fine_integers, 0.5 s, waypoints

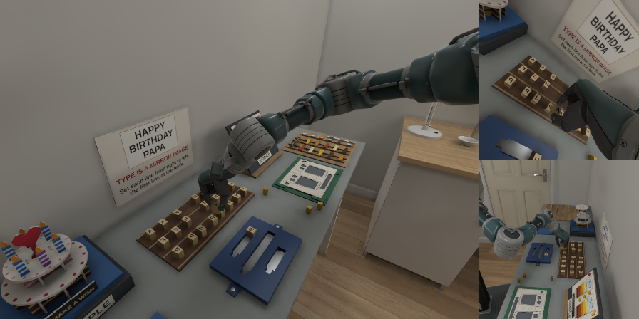R 529 -167 883, -7 2 -100, 96 -27 -7, 8, tips 15 30 124, 15 62 125, 7 44 63, -10 42 56, -22 42 51. Base. Camera 344 265 1284, 24 -84 -49, -96 -28 1
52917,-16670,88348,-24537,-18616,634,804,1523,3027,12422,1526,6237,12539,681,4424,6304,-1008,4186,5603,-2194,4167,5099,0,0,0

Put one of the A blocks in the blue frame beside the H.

44209,-14343,86321,-24395,-17980,1279,0,1620,4179,12115,1690,5141,12227,676,4412,6307,-1066,4220,5596,-2171,4203,5066,-2,0,1
